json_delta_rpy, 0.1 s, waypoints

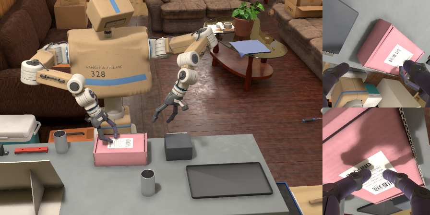R 421 -12 92, 14 45 -88, -78 60 18, 16, tips 0 -15 145, 0 17 147. L 451 211 192, 3 -48 -88, 51 -75 43, 80, tips 0 48 146, 0 -48 147. Base. Camera 1888 3 1142, -85 12 -52, 14 99 0

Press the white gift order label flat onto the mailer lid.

{"right": {"position": {"x": -0.3, "y": -10.7, "z": 24.4}, "rotation": {"roll": -0.4, "pitch": 0.2, "yaw": -0.2}, "grip": 0.68, "thumb": {"thumb_x": 0.0, "thumb_y": -48.0, "thumb_z": -2.0}, "index": {"index_x": 0.0, "index_y": 31.0, "index_z": 0.0}}, "left": {"position": {"x": 0.5, "y": 0.5, "z": -0.1}, "grip": 0.64, "thumb": {"thumb_x": 0.0, "thumb_y": 0.3, "thumb_z": 0.0}, "index": {"index_x": 0.0, "index_y": -0.4, "index_z": 0.0}}}
